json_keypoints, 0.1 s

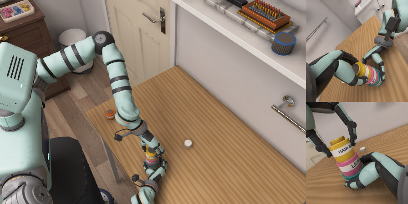R 461 -43 20, -8 93 -37, 100 9 0, 52, tips 14 7 105, 18 72 105, 4 73 106. L 460 -44 100, 0 1 -100, -72 70 0, 39, tips 15 -13 104, 18 -64 105, 3 -65 105. Base. Camera 353 -604 1062, 14 64 -76, 96 -27 -4
{"right": {"points": [470.2, -153.6, 64.3, 424.6, -45.8, 19.6, 496.4, -39.4, 19.9], "thumb": [14.4, 7.5, 104.6], "index": [18.5, 71.6, 105.4], "middle": [4.5, 72.8, 105.7]}, "left": {"points": [459.1, -45.3, 220.0, 438.5, -23.9, 100.0, 480.9, -64.9, 100.0], "thumb": [14.6, -12.9, 104.4], "index": [17.6, -64.4, 105.0], "middle": [3.5, -64.6, 105.3]}, "base": [0.0, 0.0, 0.000]}

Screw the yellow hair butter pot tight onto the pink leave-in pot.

{"right": {"points": [471.4, -153.9, 62.1, 432.6, -45.7, 17.5, 489.6, -40.4, 17.4], "thumb": [14.3, 39.4, 97.5], "index": [16.9, 49.9, 102.2], "middle": [5.0, 62.3, 103.9]}, "left": {"points": [461.0, -44.7, 219.6, 447.2, -27.5, 99.6, 474.7, -61.9, 99.6], "thumb": [11.5, -28.9, 101.5], "index": [17.6, -53.6, 103.1], "middle": [3.7, -58.5, 103.9]}}
